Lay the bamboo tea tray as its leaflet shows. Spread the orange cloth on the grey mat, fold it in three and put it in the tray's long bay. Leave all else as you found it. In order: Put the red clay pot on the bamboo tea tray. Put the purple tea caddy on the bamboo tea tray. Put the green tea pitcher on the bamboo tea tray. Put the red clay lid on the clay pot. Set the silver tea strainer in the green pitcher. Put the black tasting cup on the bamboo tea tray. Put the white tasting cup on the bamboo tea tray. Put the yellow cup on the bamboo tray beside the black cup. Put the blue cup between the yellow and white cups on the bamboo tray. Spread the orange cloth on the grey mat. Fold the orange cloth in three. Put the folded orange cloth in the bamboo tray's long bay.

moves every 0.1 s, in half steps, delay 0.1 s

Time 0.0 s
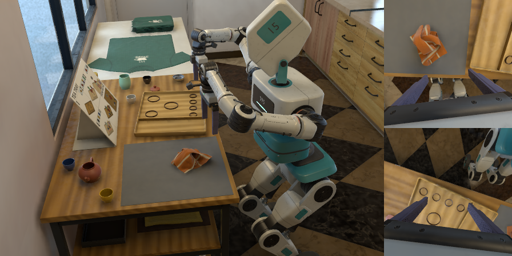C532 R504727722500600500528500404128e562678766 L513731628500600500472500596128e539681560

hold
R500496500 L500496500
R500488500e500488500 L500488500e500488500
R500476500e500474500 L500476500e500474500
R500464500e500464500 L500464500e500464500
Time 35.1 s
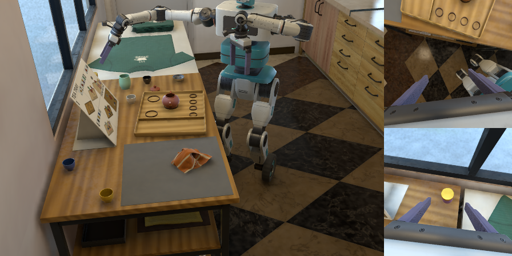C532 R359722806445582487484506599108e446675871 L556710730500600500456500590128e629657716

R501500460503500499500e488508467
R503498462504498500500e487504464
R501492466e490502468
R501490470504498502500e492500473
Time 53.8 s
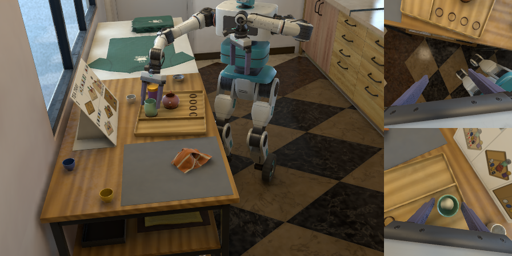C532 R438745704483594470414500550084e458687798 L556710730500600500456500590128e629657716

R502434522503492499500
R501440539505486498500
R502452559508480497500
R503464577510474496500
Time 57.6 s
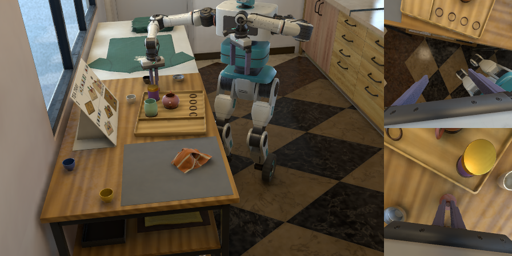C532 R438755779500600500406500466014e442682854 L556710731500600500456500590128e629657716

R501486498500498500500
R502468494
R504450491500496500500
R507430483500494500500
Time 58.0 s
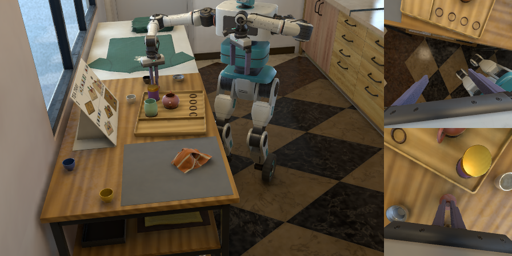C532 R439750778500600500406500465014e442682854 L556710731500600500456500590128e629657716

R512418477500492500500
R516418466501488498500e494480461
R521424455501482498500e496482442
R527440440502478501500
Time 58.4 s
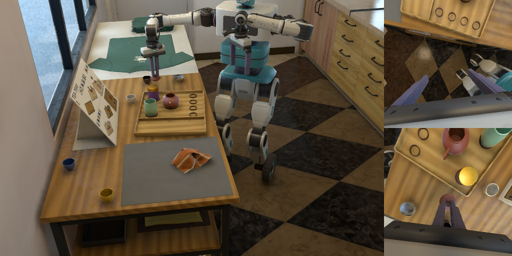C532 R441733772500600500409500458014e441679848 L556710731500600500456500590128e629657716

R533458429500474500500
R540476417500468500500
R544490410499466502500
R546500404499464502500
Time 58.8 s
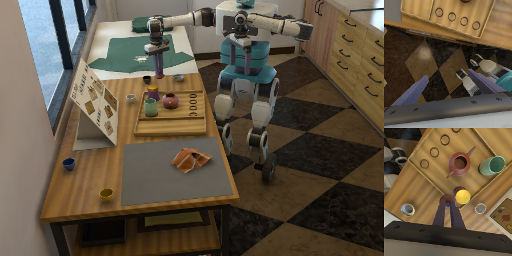C532 R450725756501600501421501439014e443677830 L556710731500600500456500590128e629657716

R544504403498464499500
R542512409498466499500
R538520418497470501500
R532524433497476501500
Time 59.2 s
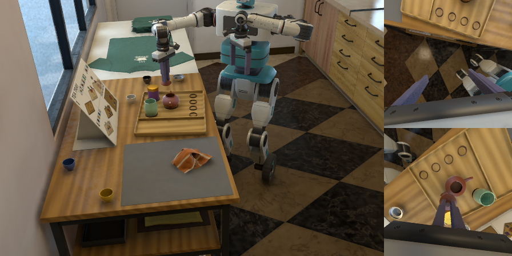C532 R460727736501600501440501420014e449677809 L556710730500600500456500590128e629657716

R522524451497482501500
R514520471498488499500
R506512485
R502506494500498500500
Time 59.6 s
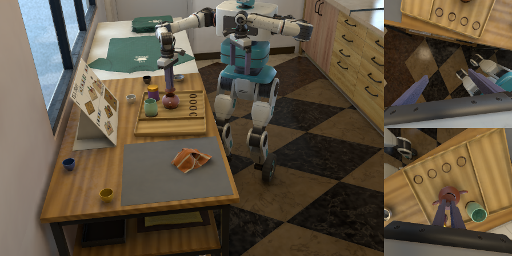C532 R464731726501600500450501413014e455678800 L556710730500600500456500590128e629657716

R501502498
hold
R500500500
hold
R500504500
R498508499
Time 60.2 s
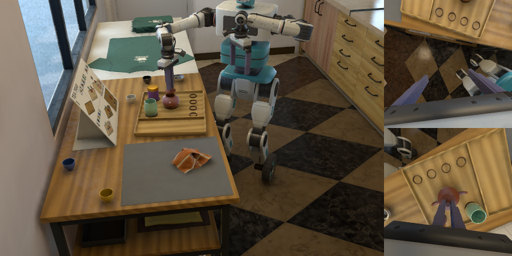C532 R464732726500600500450501413014e456678799 L556710730500600500456500590128e629657716

R496516498
R498522499
R500524500
R501520498
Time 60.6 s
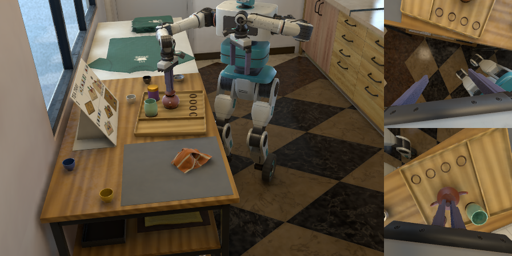C532 R464735726501600501450501413014e456680799 L556710730500600500456500590128e629657716

R501514498
R500510500500500500515
hold
hold
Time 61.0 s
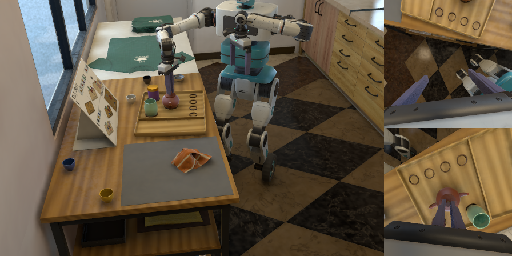C532 R464738725500600500450500413014e456681799 L556710730500600500456500590128e629657716

hold
R499504502500500500500
hold
hold
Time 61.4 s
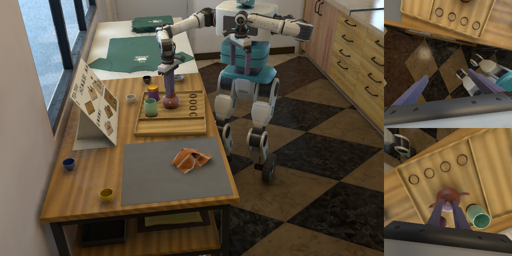C532 R464739726500600500450500413029e456681799 L556710730500600500456500590128e629657716

hold
R500492500
R500484504500498500500
R503474519499492497500
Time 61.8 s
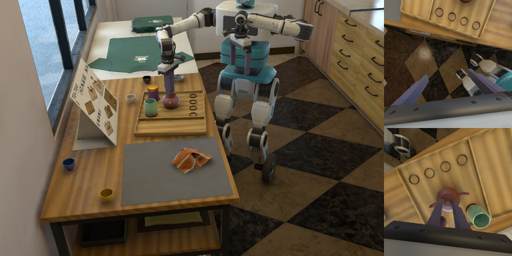C532 R464738726500600500451500413029e456681799 L556710730500600500456500590128e629657716

R504468536497486497500
R506466559496480494500
R510470580497472490500
R512480596498466488500
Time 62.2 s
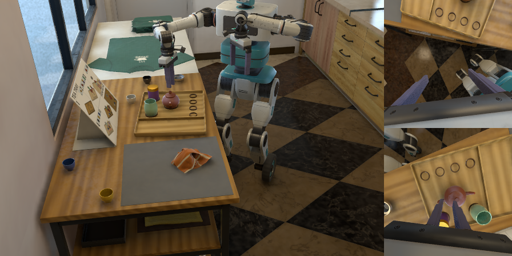C532 R465731736504600498462499408029e451680807 L556710730500600501456500590128e629657716

R513488605496464488540
R514494607499462487540
R515500610502460486540
R515500610502460486540
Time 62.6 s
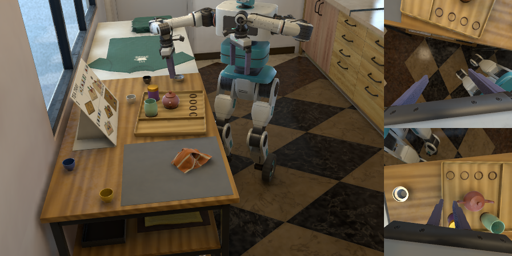C532 R468729758513599498489499401029e443680828 L556710731500600501456500590128e629657716

R515500612502460486540
R516502613502460486539
R515506610503462486500
R513516605505464487500
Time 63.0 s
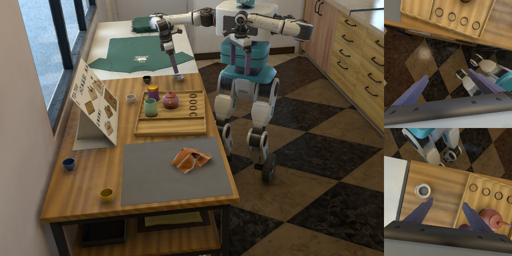C532 R471729783522597503519499402096e442679850 L556710731500600501456499590128e629657716

R511530595505466487500
R509550584505470489500
R507564572506476492500
R506566554504482495500
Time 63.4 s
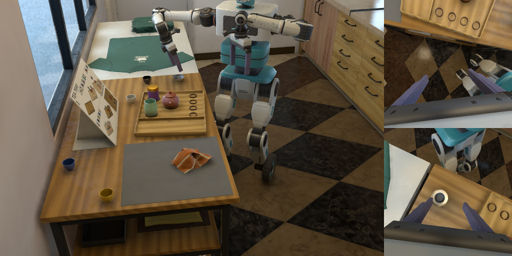C532 R472737803528595512542499409096e445676868 L556710731500600501456500590128e629657716

R504558538503486497500
R503540525
R501524513501496498500
R500512504
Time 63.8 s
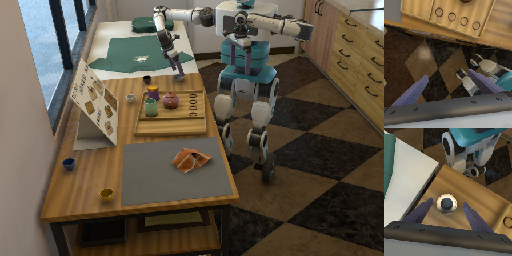C532 R473748810530594517549500413096e447675873 L556710730500600500456500590128e629657716

hold
hold
hold
R498508499
R498520499
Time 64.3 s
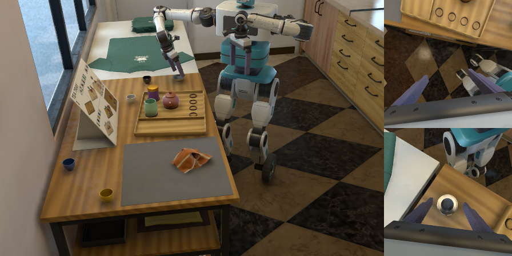C532 R473749811530594517550500413096e447675873 L556710730500600500456500590128e629657716

R498532499
R498538499501500503471
R498530499
R500516500
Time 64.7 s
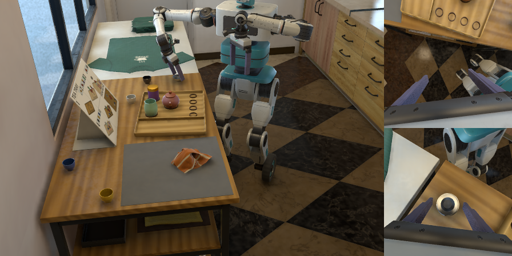C532 R473756810529594517550500413096e446676872 L556710731500600500456500590128e629657716

R500508500
hold
hold
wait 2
R500496500
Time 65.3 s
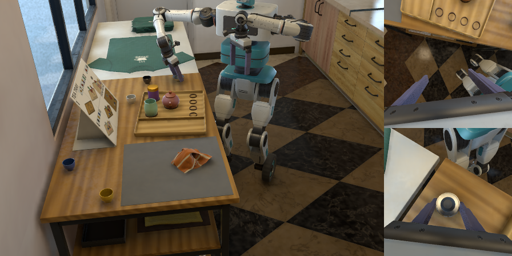C532 R473757810529594517550501413071e446676871 L556710731500600500456500590128e629657716

R499488497500502500500
R497474490500506500500
R495460481500512500500
R491450468501518498500
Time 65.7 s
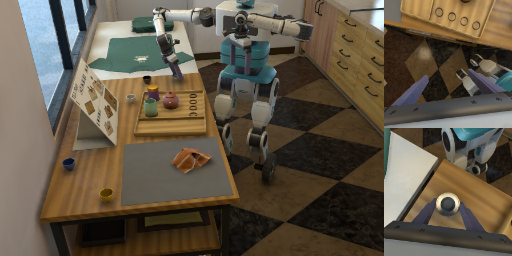C532 R472753809529594516547501412071e446676872 L556710731500600500456500590128e629657716

R488444456501524498500
R484442444500530500500
R481444436500536500500
R480444433500538500500e487500464
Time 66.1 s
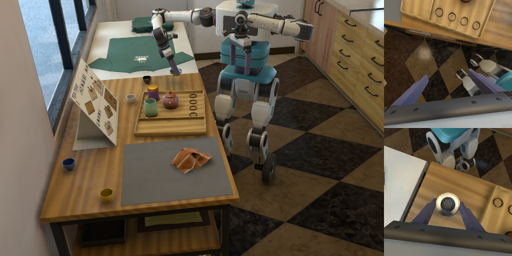C532 R469741798532594510528501404071e445677867 L556710730500600500456500590128e629657716

R480444433498536499500
R480448433498536499500
R480456433500538500500
R480464433500538500500
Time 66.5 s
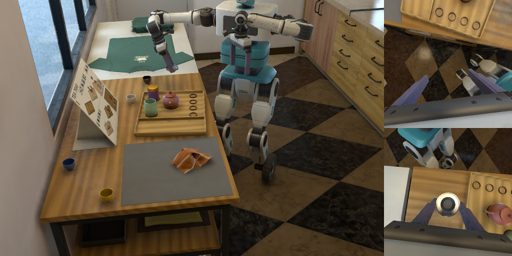C532 R465730784534594501500501400071e443678859 L556710731500600500456500590128e629657716

R480472433500536500500
R479484435498536499500
R477494434497538501500
R478498433499538502500
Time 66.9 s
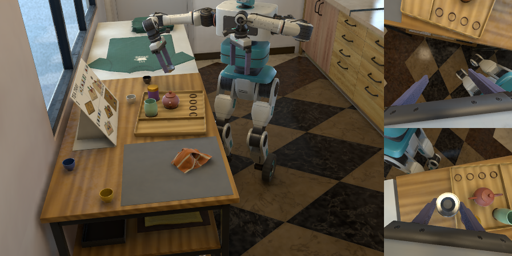C532 R461724769534594491472501404071e442678849 L556710730500600500456500590128e629657716

R478498433500538500500
R478500433500538500500
R477500434497536501500
R477500434497536501500
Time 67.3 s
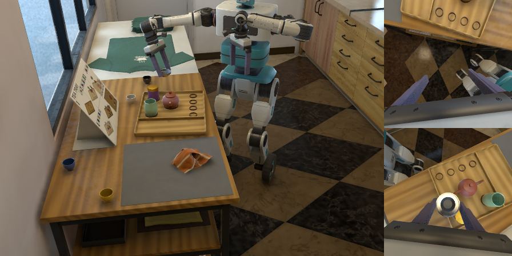C532 R456724754530594482446502416071e442679840 L556710730500600500456500590128e629657716

R477500434499538502500
R477502434499538502500
R477502434500538500500
R477504434498536499500
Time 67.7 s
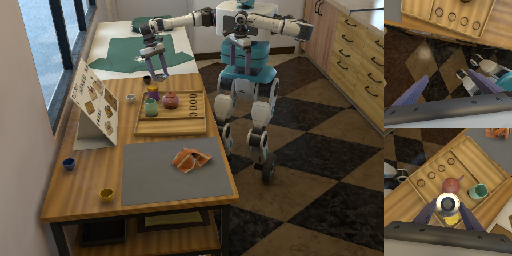C532 R451724740523594475424501435071e443680830 L556710730500600500456500590128e629657716

R475506434497536501500
R475508436499538502500
R476508436499538502500
R477510434499538502500
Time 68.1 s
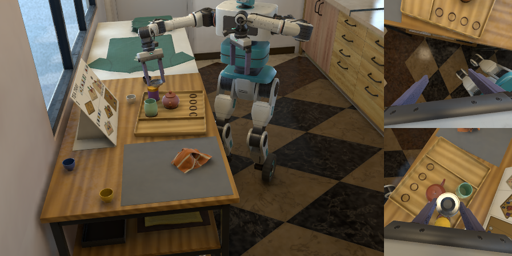C532 R446726725515594469409501459071e445680820 L556710731500600500456500590128e629657716

R476510436500536500500
R476510438499536502500
R478512443499534502500
R482512454499528502500
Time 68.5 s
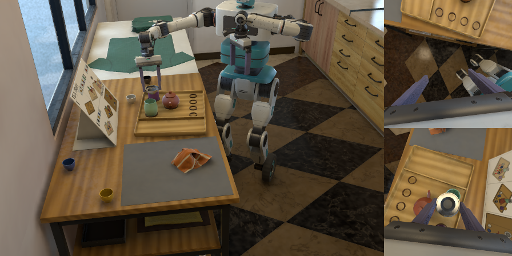C532 R441728711506594467401501486071e451679808 L556710730500600500456500590128e629657716

R487512464497520501500
R490510477497512501500
R494508489500508500500
R498504495
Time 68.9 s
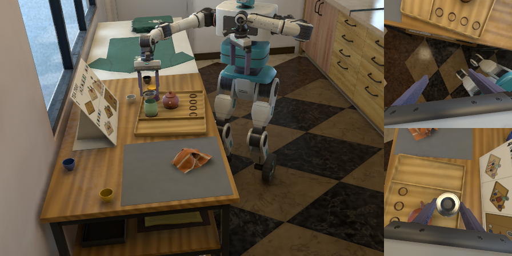C532 R439731704501594466400501499071e455679800 L556710730500600500456500590128e629657716

hold
hold
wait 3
R502500501
hold
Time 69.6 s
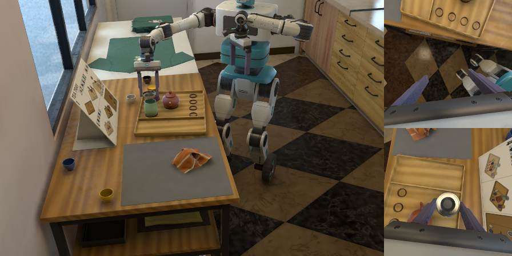C532 R439731704500594466400501500071e456679799 L556710730500600500456500590128e629657716

hold
hold
R499504502
R499508502
R499514502
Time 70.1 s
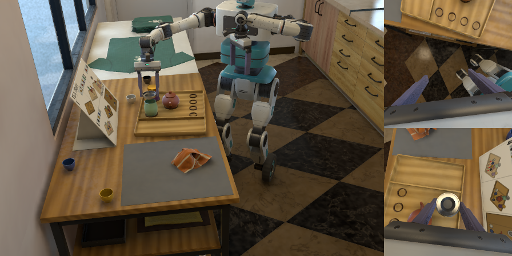C532 R439732704500594466400501500071e455679800 L556710730500600500456500590128e629657716

R499520502
R499522502
R499522502
R500522500
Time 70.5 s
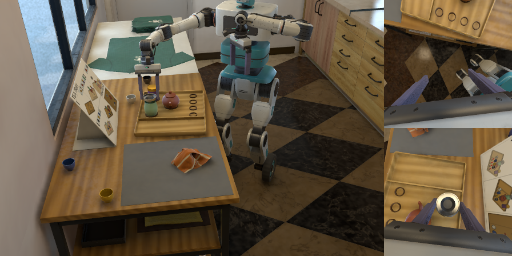C532 R439736704500594466400501500071e455681800 L556710730500600500456500590128e629657716

R500520500
R500514500
R500508500500500500515
R500504500
